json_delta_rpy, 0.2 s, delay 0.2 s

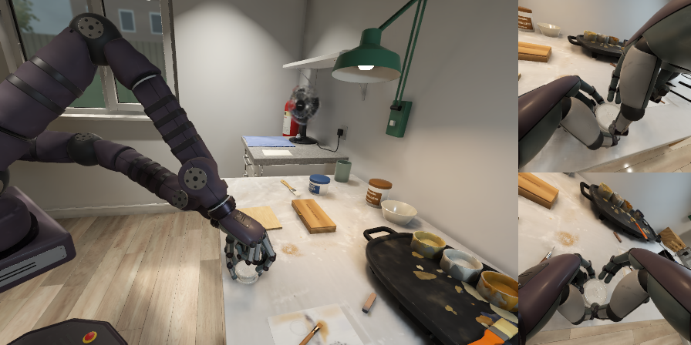R 409 -580 45, 0 0 -100, 37 -93 0, 48, tips 14 11 139, 24 74 141, 6 74 140, -9 32 70, -22 32 62. L 414 -581 13, -52 -56 -64, -73 68 0, 30, tips 16 -9 140, 15 -70 140, 7 -38 66, -9 -36 58, -23 -36 52. Camera 31 -852 458, 78 51 -35, 56 -83 4

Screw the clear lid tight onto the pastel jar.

{"right": {"position": {"x": -0.8, "y": -0.7, "z": -1.2}, "rotation": {"roll": 0.2, "pitch": -0.3, "yaw": 13.4}, "grip": 0.34, "thumb": {"thumb_x": 0.0, "thumb_y": 1.6, "thumb_z": 0.8}, "index": {"index_x": -0.2, "index_y": -3.1, "index_z": -0.2}, "middle": {"middle_x": 0.0, "middle_y": -1.7, "middle_z": -0.2}, "ring": {"ring_x": 0.0, "ring_y": 0.3, "ring_z": 0.2}, "little": {"little_x": 0.0, "little_y": -0.2, "little_z": -1.4}}, "left": {"grip": 0.13}}
